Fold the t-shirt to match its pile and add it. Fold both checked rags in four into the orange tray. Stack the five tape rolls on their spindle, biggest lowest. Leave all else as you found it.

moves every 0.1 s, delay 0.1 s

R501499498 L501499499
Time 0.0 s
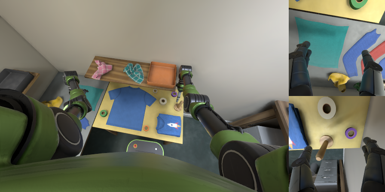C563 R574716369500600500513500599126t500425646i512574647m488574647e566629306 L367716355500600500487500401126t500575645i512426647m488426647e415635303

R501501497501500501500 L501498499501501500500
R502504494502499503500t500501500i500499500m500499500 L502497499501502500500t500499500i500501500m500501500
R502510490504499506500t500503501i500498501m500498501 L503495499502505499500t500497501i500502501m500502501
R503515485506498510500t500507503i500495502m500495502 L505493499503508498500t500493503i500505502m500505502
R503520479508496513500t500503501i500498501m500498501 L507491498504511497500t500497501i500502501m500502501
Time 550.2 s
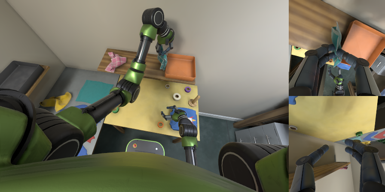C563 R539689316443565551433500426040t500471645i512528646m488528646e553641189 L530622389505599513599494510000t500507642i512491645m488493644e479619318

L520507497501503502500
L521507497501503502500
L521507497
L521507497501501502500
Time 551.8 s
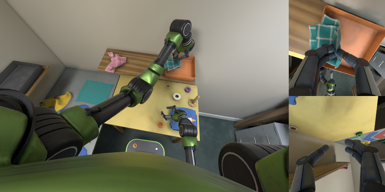C563 R538689316443565551433500426040t500471645i512528646m488528646e553641189 L557634387493599515600506507000t500507642i512491645m488493644e494612314

L517514497500501505500
L516513497500500505500
L516514497500500506500
L516515497500500506500
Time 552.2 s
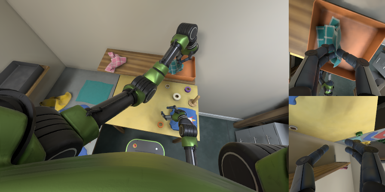C563 R538689316443565551433500426040t500471645i512528646m488528646e553641189 L562639386487598514599512507000t500507642i512491645m488493644e499608314

L515515497500500506500
L515516497500500506500
L513515497501500506500
L511513497501501505500
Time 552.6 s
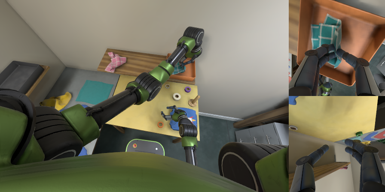C563 R538689316443565551433500426040t500471645i512528646m488528646e553641189 L567644386480597514598519507000t500507642i512491645m488493644e503602314

L508510497502501505500
L504507498
L501504498501500502500
hold
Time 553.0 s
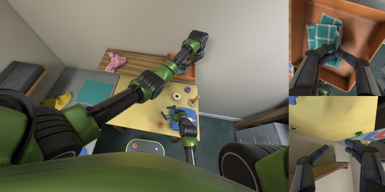C563 R538689316443565551433500426040t500471645i512528646m488528646e553641189 L570647385476596515597524506000t500507642i512491645m488493644e506599313

hold
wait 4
L498498499
hold
hold
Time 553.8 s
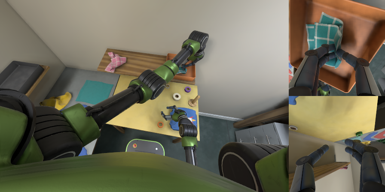C563 R538689316443565551433500426040t500471645i512528646m488528646e553641189 L570647385476596515597524506000t500507642i512491645m488493644e506599313

hold
R498500499499501502500 L497498499
R497502499498501504500 L496496499500500499500
R495504499497503507500 L495493500500500498500
R493505498495504510500 L493490500500500497500
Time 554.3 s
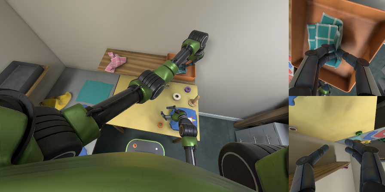C563 R538690316442564550432496427040t500471645i512528646m488528646e553641190 L569646385476596516597523506000t500507642i512491645m488493644e505600313

R491506498494505513500 L491486500500500496500
R489507498492506516500 L490484500500500495500
R489508498491506517500 L490481501500500494500
R489508498491507518500 L489481501500500494500
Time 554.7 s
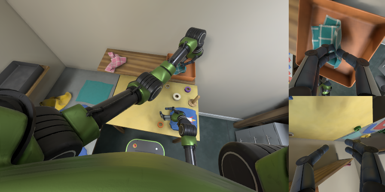C563 R535692316435558549430479432040t500471645i512528646m488528646e552642191 L567642386481597516598518506000t500507642i512491645m488493644e503604313

R489507498491507518500 L489480500500500493500
R490506498491508518500 L489480500500500494500
R490506499490507518500 L489480500500500494500
R491505499490507518500 L490479500500500494500
